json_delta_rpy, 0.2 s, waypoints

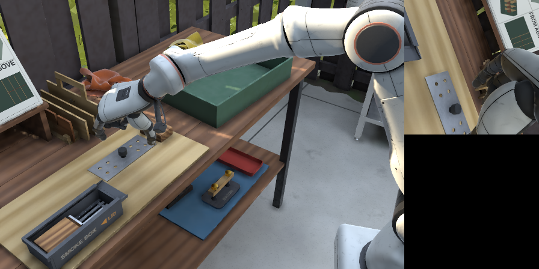R 743 -184 107, 10 -34 -94, 99 15 5, 73, tips 21 2 177, 21 131 178, 9 62 105, -14 57 94, -31 55 85. Camera 349 583 750, 19 -78 -60, -97 -24 0

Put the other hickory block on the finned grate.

{"arm": {"position": {"x": -7.4, "y": -57.2, "z": 0.6}, "rotation": {"roll": -1.2, "pitch": 0.7, "yaw": -11.3}, "thumb": {"thumb_x": 0.0, "thumb_y": -0.1, "thumb_z": 0.0}, "middle": {"middle_x": 0.0, "middle_y": 0.0, "middle_z": 0.1}, "ring": {"ring_x": 0.0, "ring_y": 0.0, "ring_z": -0.3}, "little": {"little_x": 0.2, "little_y": 0.3, "little_z": -0.4}}}
